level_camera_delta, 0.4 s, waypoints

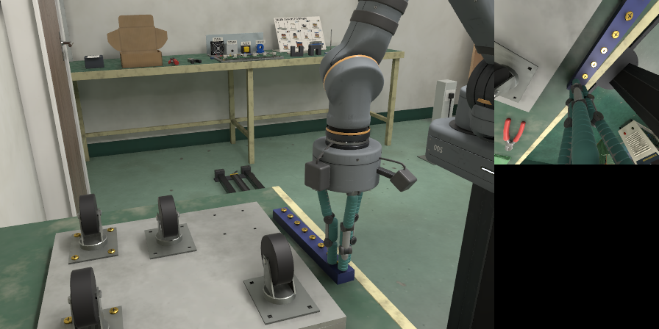R 145 400 608, 1 100 -1, -11 1 99, 11. Base. Camera 1215, -1 36 93, 100 2 0

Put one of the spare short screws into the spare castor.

R498476491500493500490 B500500500
